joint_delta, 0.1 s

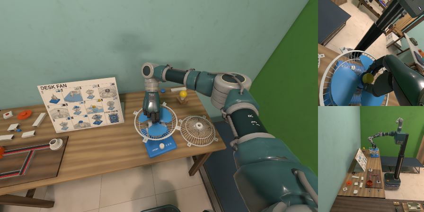R joints 81 24 -94 68 116 -102 -125, 512 -71 205, 0 2 -100, -99 17 1, 25, tips 16 26 125, 24 66 126, 6 66 125, -10 40 66, -21 39 59. Torso joints 807. Base. Camera 132 -17 726, 65 -12 -75, -19 -98 0

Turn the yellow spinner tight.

R505503493503505509520484t500512496i499495498m500497498r500500497l500500497 T499 B500500500
